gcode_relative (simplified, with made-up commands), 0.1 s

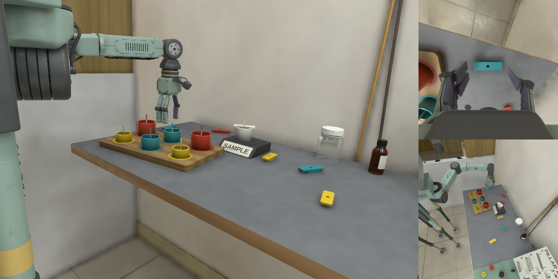R 772 163 47, 0 0 -100, 99 15 0, 82. Base. Camera -43 -545 273, 81 52 -27, 55 -83 6

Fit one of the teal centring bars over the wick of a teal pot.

G91 G1 X-0.2 Y0.0 Z-3.7 A0.0 B0.0 C-0.5 S81.8
